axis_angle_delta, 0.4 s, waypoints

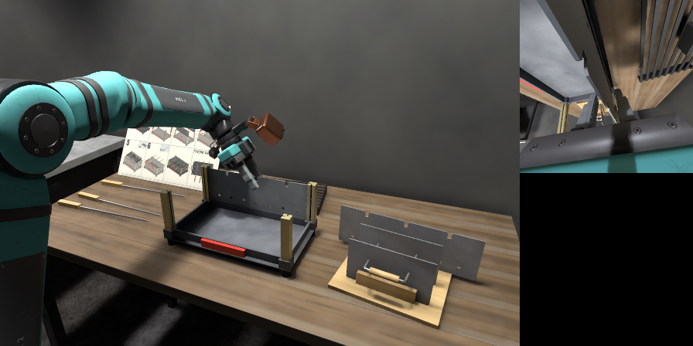R 785 138 129, 16 -56 -81, 96 28 0, 30. Base. Camera 117 -477 546, 68 62 -39, 66 -75 -2

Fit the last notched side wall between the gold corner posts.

position: 0.2 -0.9 4.3; rotation: 0.36 -0.81 0.47 0.1
base: 0.0 0.0 0.0
